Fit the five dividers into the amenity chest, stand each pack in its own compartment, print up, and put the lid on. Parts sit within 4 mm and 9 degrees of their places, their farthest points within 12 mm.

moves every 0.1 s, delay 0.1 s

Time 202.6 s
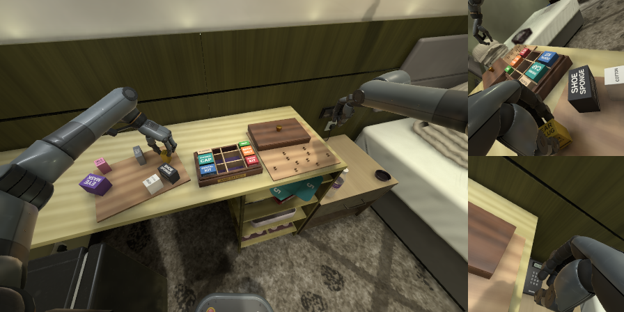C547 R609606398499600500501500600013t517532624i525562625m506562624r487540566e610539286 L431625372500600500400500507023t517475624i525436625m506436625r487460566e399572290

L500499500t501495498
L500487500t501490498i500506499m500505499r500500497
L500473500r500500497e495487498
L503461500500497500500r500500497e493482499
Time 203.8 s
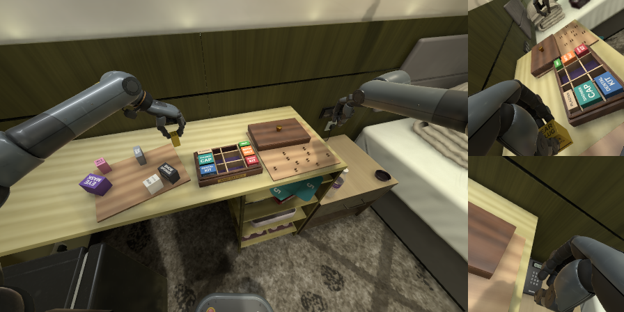C547 R609606398499600500501500600013t517532624i525562625m506562624r487540566e610539286 L451603375499600500423499436021t517475624i525438625m506437625r487458557e390563283

L528500503500468500500
L529500503500468500500
L530500504501468500500
L530500504501469500500
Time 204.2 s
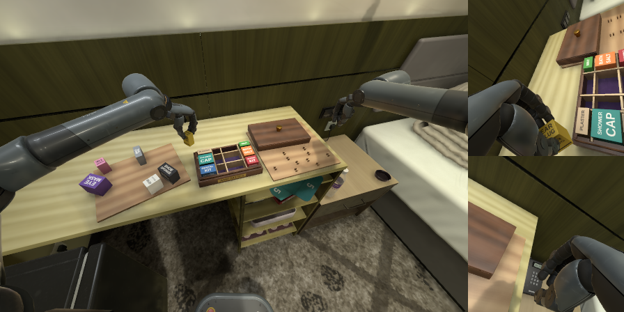C547 R609606398499600500501500600013t517532624i525562625m506562624r487540566e611539286 L462603376499600499455499411021t517475624i525438625m506437625r487458557e393565286

L529500504500468500500e521508520
L528501503500468500500e526507523
L529503503501468500500
L530507503501470500500
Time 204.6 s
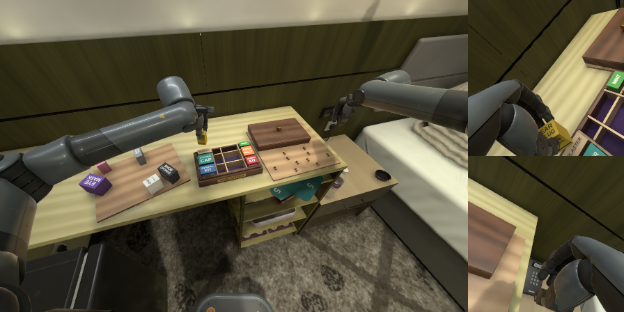C547 R609606398499600500501500600013t517532624i525562625m506562624r487540566e611539286 L476604377500600500506500400021t517475624i525438625m506437625r487458557e404568296

L529510504500473500500
L521516503500483500500
L510520501
L501514499500499500500
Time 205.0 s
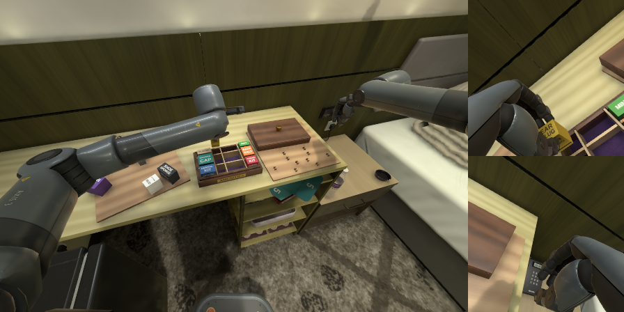C547 R609606398499600500501500600013t517532624i525562625m506562624r487540566e610539286 L483610378500600500527499404021t517475624i525438625m506437625r487458557e415573301

L499505499
R499499500
R500500500
Lt500491498r500499499
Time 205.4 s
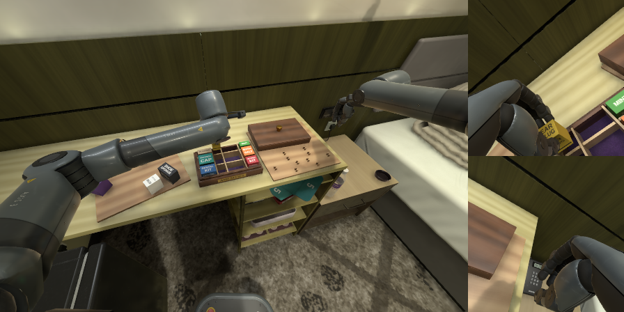C547 R609606398499600500501500600013t517532624i525562625m506562624r487540566e610539286 L484611378501600499527499404021t517475624i525438625m506437625r487458557e416574301

R501500499 L500500500
L500504500501499500500
L499511500503499500500
L499514499
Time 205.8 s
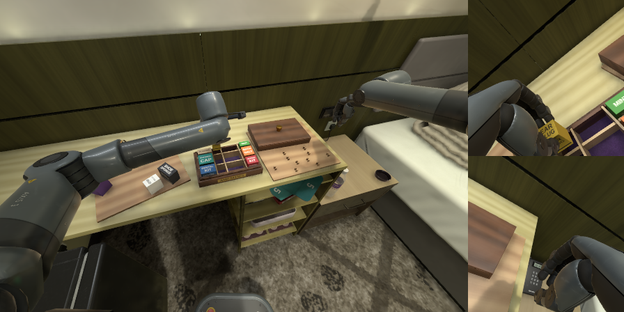C547 R609606398499600500501500600013t517532624i525562625m506562624r487540566e611539286 L484614379500600502528502404021t516475623i525438625m506437625r486457556e416575301

L500512499501500499500
L501510500e499501499
L500511500
L500512500
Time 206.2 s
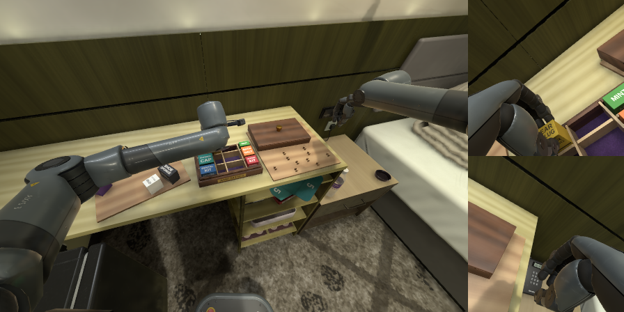C547 R609606398499600500501500600013t517532624i525562625m506562624r487540566e611539286 L484619379501600502528502404021t516475623i525438625m506437625r486457556e415576300

L500516499
L500515500
L500513500
L500508499
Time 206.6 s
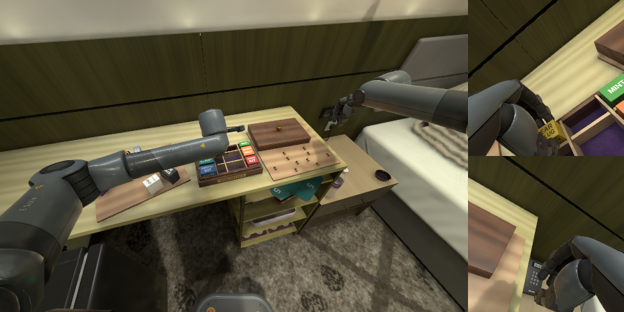C547 R609606398499600500501500600013t517532624i525562625m506562624r487540566e611539286 L484625379501600502528502404021t516475623i525438625m506437625r486457556e416579299

L500503499
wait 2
Lt501496499i500503499m500502499
L500499500t501500500i500501500m500501500
Lt500501500i500499500m500499500
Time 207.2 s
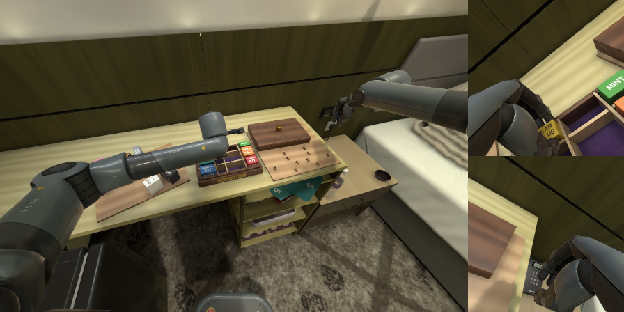C547 R609606398499600500501500600013t517532624i525562625m506562624r487540566e611539286 L484626379501600502528502404022t516476623i525438625m506437625r486457556e416579299

Lt500501500i500498500m500498500
Lt500502500i500497500m500497500
L499497500t500502500i500497500m500497500
L499485500t500507500i501489500m500490500r500502504
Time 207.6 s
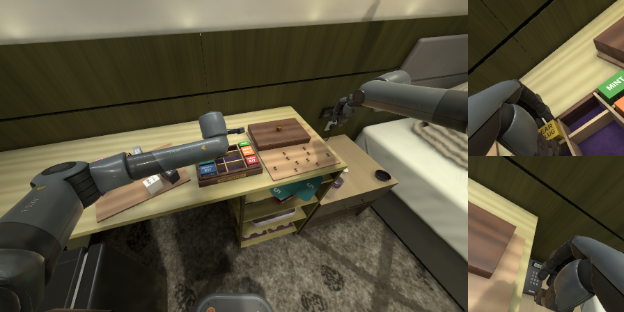C547 R609606398499600500501500600013t517532624i525562625m506562624r487540566e611539286 L484625379501600502528502404028t516478624i525435625m506434625r486457556e416579299

L496473499t500511500i501485500m500486500r500503506
L482471497500498500500t500515500i502483499m500483499r500502507
L465475494500496500500t500517500i502483499m500483499r500500506e474485490
R498499500 L453484492500495500500i501487500m500487500r500500504
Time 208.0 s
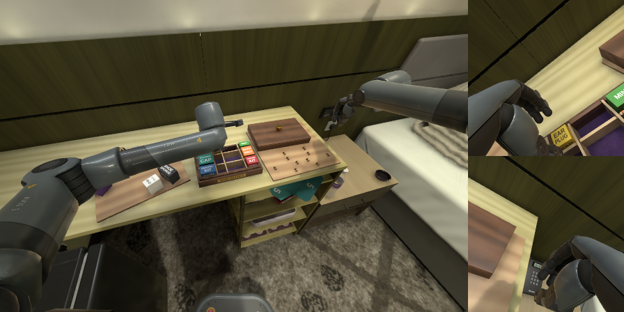C547 R609606398499600500501500600013t517532624i525562625m506562624r487540566e610539286 L478615378501600502530502405057t516491624i527418625m506418625r487460563e409574297

L448493491499493500500t501506500i501493500
L447499491499493501500t501500500m500497500r500500501
L448500491499493501500r500500501
R502500500 L449500491499493500500t500499500e473489475
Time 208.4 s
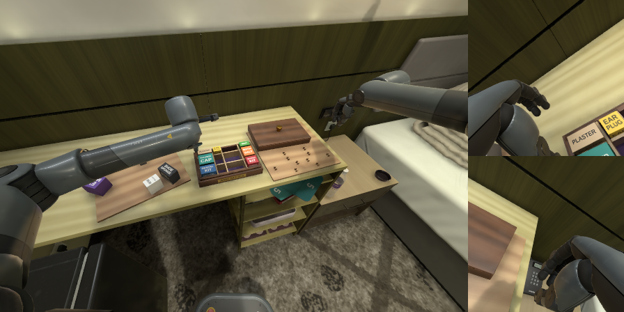C547 R609606398499600500501500600013t517532624i525562625m506562624r487540566e611539286 L456612374501600502539502408075t517499624i528408625m506408625r487460566e396572287

L449500492500492500500e475486475
L448500491500492500500
L448500491499493500500
L448500491499493500500
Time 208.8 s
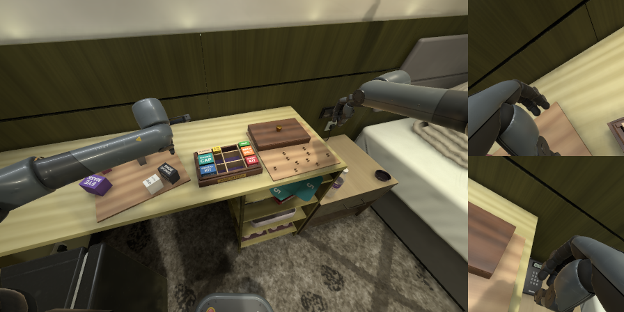C547 R609606398499600500501500600013t517532624i525562625m506562624r487540566e611539286 L431612370501600501550501413075t517499624i528408625m506407625r487460567e385566275

L448500491499493501500
L448500491499493501500
L448499491500493500500
L448500491500492500500e490478478
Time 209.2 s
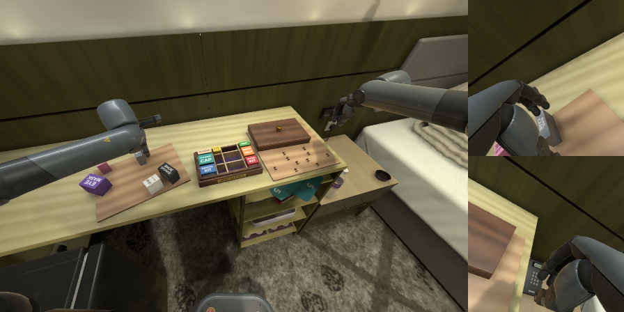C547 R609606398499600500501500600013t517532624i525562625m506562624r487540566e610539286 L411612366500600501558500418075t517499624i528408625m506407625r487460567e379559264

L448500491500492500500e491479480
L448500491499493500500e494481481
L448501491499493500500
L450505491500494501500
